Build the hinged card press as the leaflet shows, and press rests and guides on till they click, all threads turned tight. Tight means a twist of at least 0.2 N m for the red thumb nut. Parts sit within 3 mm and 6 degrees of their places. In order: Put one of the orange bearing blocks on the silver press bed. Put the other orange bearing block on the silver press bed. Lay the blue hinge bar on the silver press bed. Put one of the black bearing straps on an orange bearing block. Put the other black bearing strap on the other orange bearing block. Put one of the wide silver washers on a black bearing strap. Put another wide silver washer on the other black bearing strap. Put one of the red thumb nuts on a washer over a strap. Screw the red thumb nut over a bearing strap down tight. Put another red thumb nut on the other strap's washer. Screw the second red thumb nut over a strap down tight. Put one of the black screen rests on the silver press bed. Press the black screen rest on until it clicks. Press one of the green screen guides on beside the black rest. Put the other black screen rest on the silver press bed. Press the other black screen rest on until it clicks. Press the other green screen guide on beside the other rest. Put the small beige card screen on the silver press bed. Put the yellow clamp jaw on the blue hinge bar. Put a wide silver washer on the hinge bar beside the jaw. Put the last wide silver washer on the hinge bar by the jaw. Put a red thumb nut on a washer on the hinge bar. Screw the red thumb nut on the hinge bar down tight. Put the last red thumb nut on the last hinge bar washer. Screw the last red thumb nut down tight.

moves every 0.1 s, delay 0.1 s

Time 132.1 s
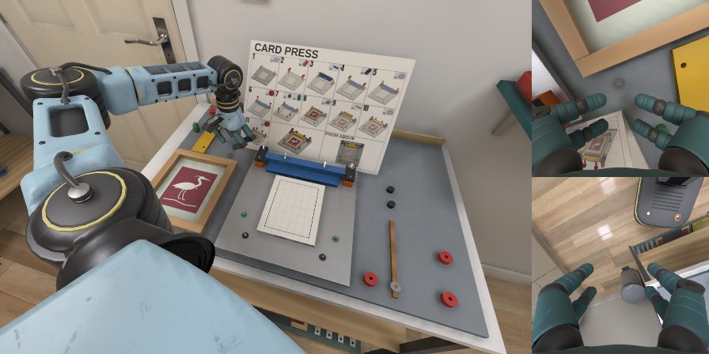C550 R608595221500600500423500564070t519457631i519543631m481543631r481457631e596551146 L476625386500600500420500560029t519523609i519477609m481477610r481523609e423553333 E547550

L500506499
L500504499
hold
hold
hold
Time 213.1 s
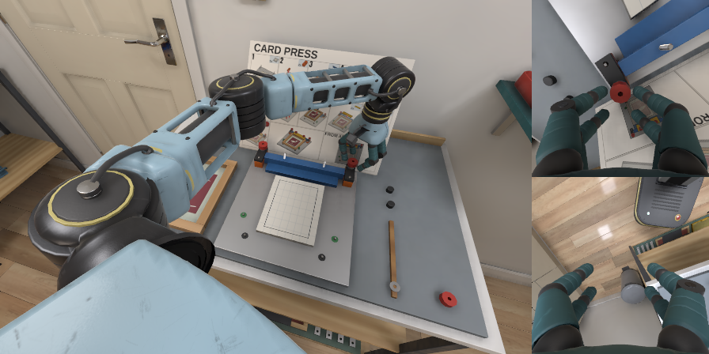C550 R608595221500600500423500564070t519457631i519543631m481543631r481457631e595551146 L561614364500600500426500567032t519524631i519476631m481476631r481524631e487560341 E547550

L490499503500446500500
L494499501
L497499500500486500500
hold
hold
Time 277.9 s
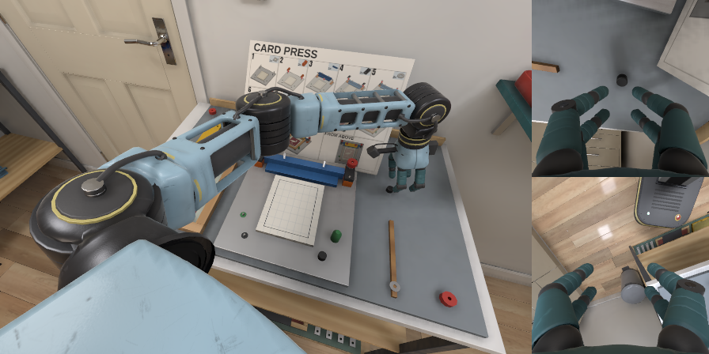C550 R608595221500600500423500564070t519457631i519543631m481543631r481457631e595551146 L588619347524597497512501599030t518523631i519477631m481477631r481523631e499564335 E547550

L499504500
hold
hold
hold
hold
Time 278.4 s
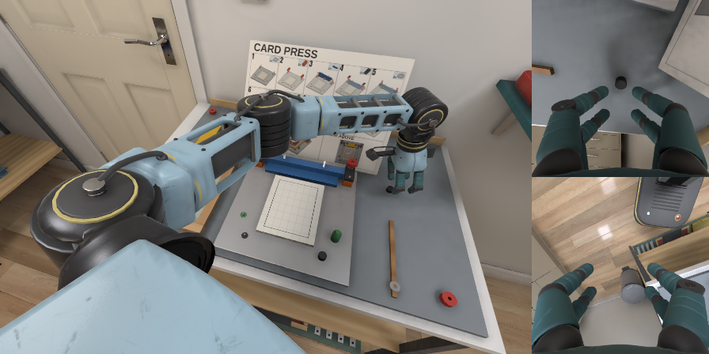C550 R608595221500600500423500564070t519457631i519543631m481543631r481457631e595551146 L588620347524597497512500599030t518523631i519477631m481477631r481524631e499565335 E547550

L500507500
L502513500
L502516500
L501514500
L499510500
hold
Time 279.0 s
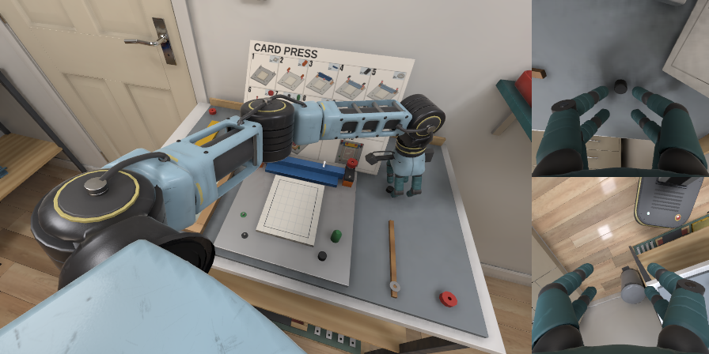C550 R608595221500600500423500564070t519457631i519543631m481543631r481457631e595551146 L589625348524597497511500599030t518523631i519477631m481477631r481524631e500566333 E547550

hold
Li500499500
hold
Lt500501501
Lt500495501i500505501m500506500r500494500
Lt500489501i500511501m500512500r500488500
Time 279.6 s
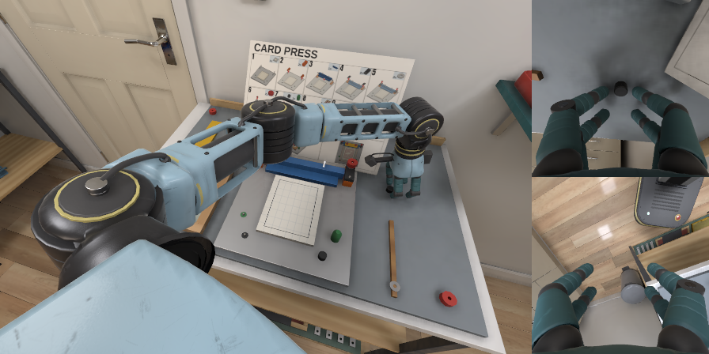C550 R608595221500600500423500564070t519457631i519543631m481543631r481457631e595551146 L589625348524597497511500599029t518523631i519477631m481477631r481523631e500567333 E547550

Lt500493500i500506500m500506500r500494500
Lt500493498i500509497m500507498r500493498
Lt500491496i500517494m500513495r500487495
Lt500490496i500520493m500516494r500485494
Li500517494m500512495
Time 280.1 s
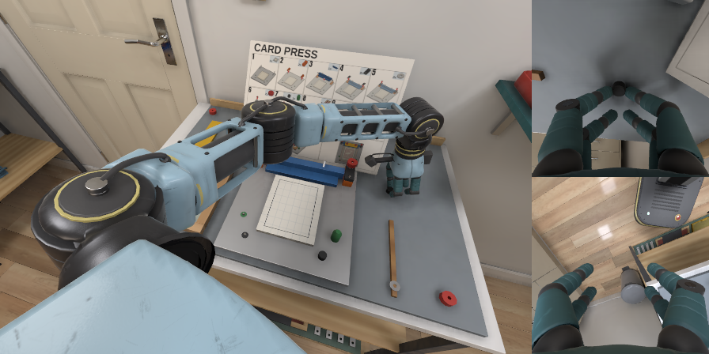C550 R608595221500600500423500564070t519457631i519543631m481543631r481457631e595551147 L589626347524597497511501599013t518513630i519483630m481491629r481509629e501567334 E547550

Lm500506497
L498501502r500494498
L498496502
L497489500501501500500
L493479494500504500500
L487471486500507501500t500495498i500511497m500502499r500498499
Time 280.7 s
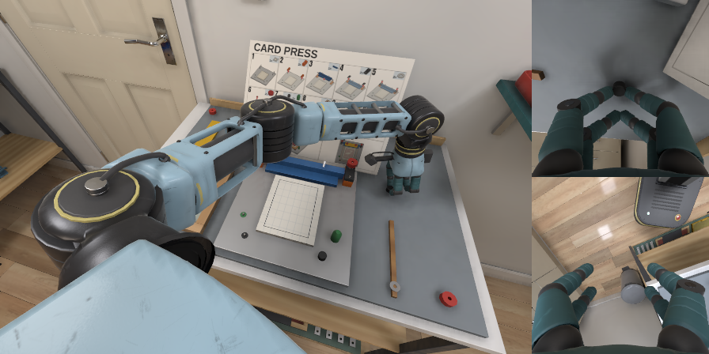C550 R608595221500600500423500564070t519457631i519543631m481543631r481457631e595551146 L588624347524597497512500599012t518513630i519484630m481494628r481506628e500566333 E547550

L476468474499513502500t500498500i500507499m500498501r500502501
L467468464499518503500t500496499i500509498m500500501r500501500
L459472456498522503500t500495498i500510496m500502499r500498499
L455475452497524503500t500493497i500511496m500504498r500496498
L453478449496526503500t500492497i500512495m500505498r500495498
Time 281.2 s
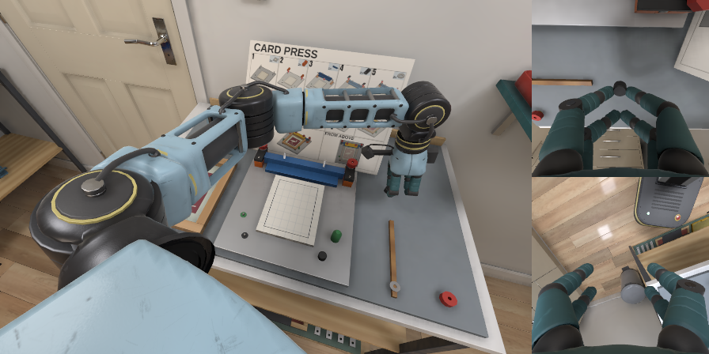C550 R608595221500600500423500564070t519457631i519543631m481543631r481457631e595551146 L578613336521598492531501595012t518514630i519485631m481493628r481507628e492563339 E547550

L453479449496526503500t500491497i500514495m500506498r500494498
L454480450496526502500i500515494m500507497r500494497e477495508
L457481453496524502500e479493507
L464484461496520502500m500506497e484495505
L472488470497515501500
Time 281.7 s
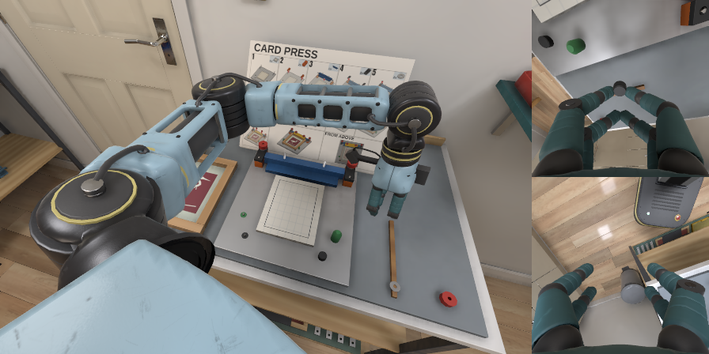C550 R608595221500600500423500564070t519457631i519543631m481543631r481457631e595551146 L560604315514597482563506578012t518513630i519485631m481494628r481506628e479561344 E547550

L483492481497510501500
hold
Lt500493497i500512495m500504498r500496498
Lt500496498i500508497m500499500r500501500
L498500500t500497499i500506498m500498501r500502501
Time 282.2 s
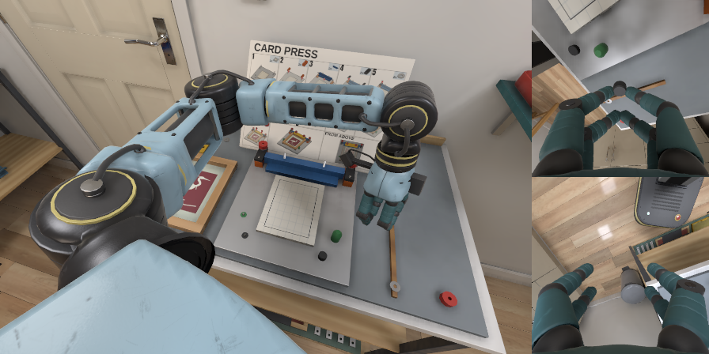C550 R608595221500600500423500564070t519457631i519543631m481543631r481457631e595551146 L556602310511597478569508572012t518513630i519485631m481494628r481507628e477561344 E547550

hold
B500501501
B497507510
B491519527
B485532545
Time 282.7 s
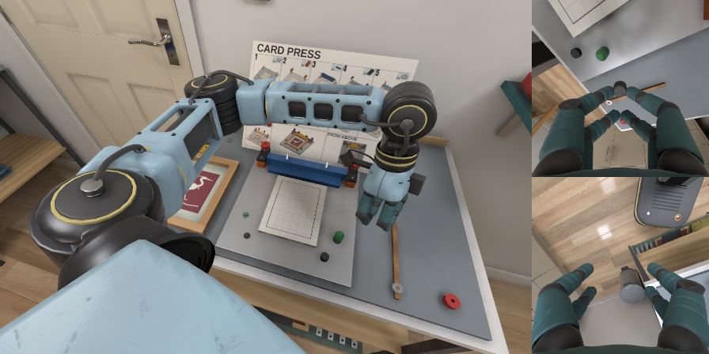C550 R607596221499600501423499564070t519457631i519543631m481543631r481457631e593551147 L555602310510597479569509572013t518514631i519485631m481492629r481508629e475561346 E547550

B481541557
B480544562
B480542559
B484534549
L503499496 B490522532
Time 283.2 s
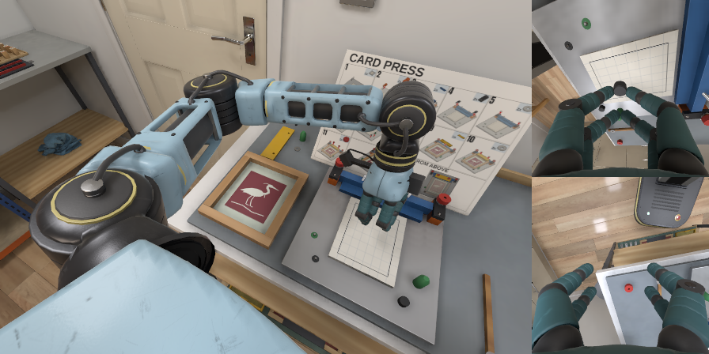C550 R608594221500600500423500564070t519457631i519543631m481543631r481457631e597551142 L556602310511597478569508572013t518514631i519485631m481492629r481508629e482561342 E547550

B496509514
hold
hold
hold
hold
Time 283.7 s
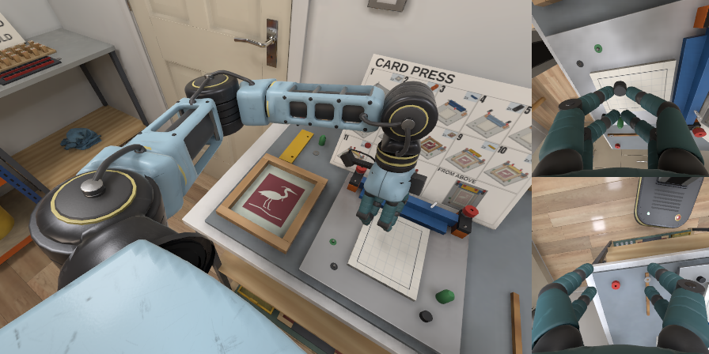C550 R608595221500600500423500564070t519457631i519543631m481543631r481457631e594551147 L556602310511597478569508572013t518514631i519485631m481492629r481508629e477561345 E547550

hold
hold
hold
hold
E490500
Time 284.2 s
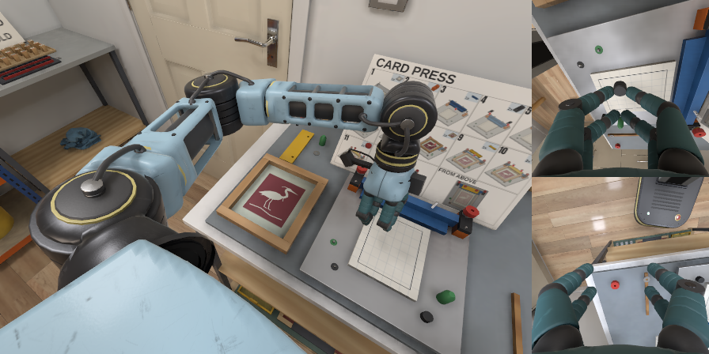C550 R608595221500600500423500564070t519457631i519543631m481543631r481457631e595551146 L556602310511597478569508572013t518514631i519485631m481492629r481508629e477561344 E547550

E465500
E431500
E399500
E380500
E380500
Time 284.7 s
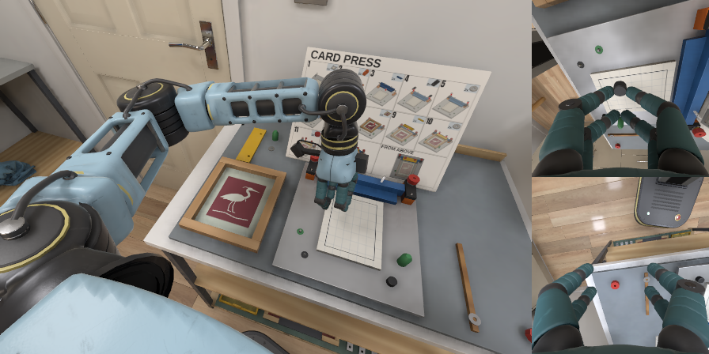C550 R605595259500600500406500533070t519457631i519543631m481543631r481457631e619551185 L525602324518597483540508591013t518514631i519485631m481492629r481508629e439561329 E526550

E398500
E432500
hold
hold
hold
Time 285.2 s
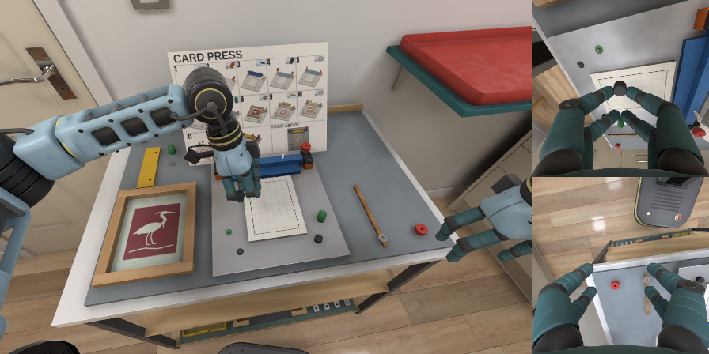C550 R588595295500600500400500497070t519457631i519543631m481543631r481457631e628551230 L490602327523597491504508600013t518514631i519485631m481492629r481508629e409561301 E505550

hold
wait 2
L500502490501503500500
L500505479502507499500
L500510463503513499500
L500513452504517498500
